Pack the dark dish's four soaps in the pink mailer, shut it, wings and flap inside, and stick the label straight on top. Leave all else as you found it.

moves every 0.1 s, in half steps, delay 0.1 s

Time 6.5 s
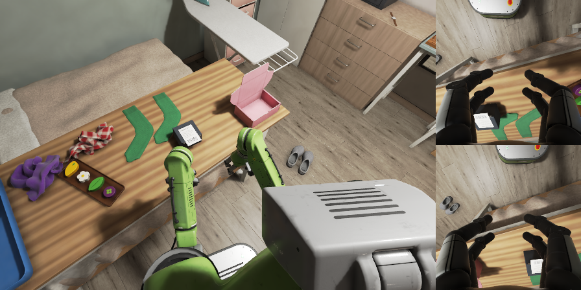C558 R531724361496599509407500464053t518465647i518534647m482534647r482465647e575691296 L473724339496599510407500464054t518535647i518465647m482465647r482535647e489692263

B516567495
B515567495
B515566496
B515565496
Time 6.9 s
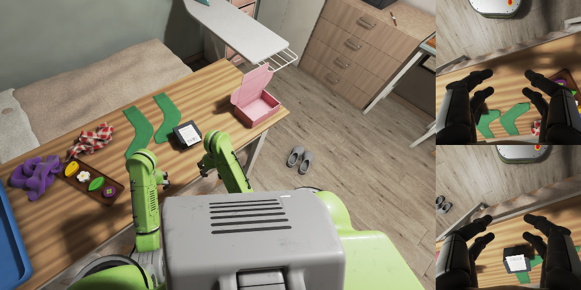C558 R503724357497599509406500465053t518465647i518534647m482534647r482465647e546691291 L444724336497599510406500465054t518535647i518465647m482465647r482535647e460692260

B515564496
B515562496
B514558496
B513555496
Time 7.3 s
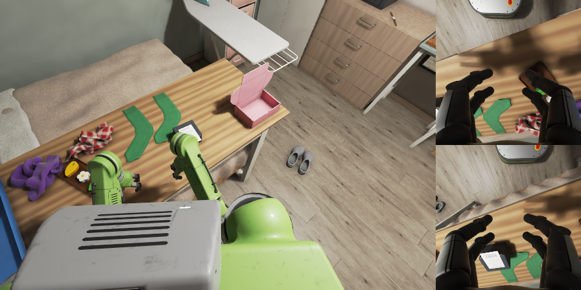C558 R476724354497599510406500466053t518465647i518534647m482534647r482465647e519691287 L417724333497599510406500466054t518535647i518465647m482465647r482535647e432692257

B512551496
R504498498502500501500 B511547497
B509541498
B508536498
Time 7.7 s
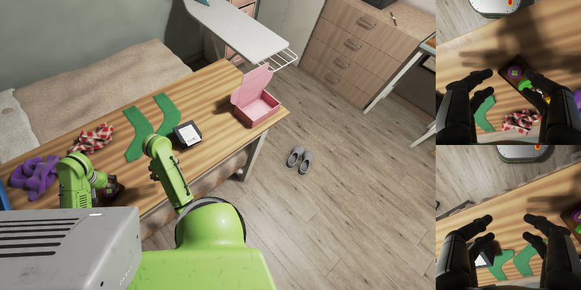C558 R457724352497599510405500467053t518465647i518534647m482534647r482465647e496691284 L398724331497599510405500467054t518535647i518465647m482465647r482535647e409692255

R506500499 B507531498
B506525498
B504519499
B503512499
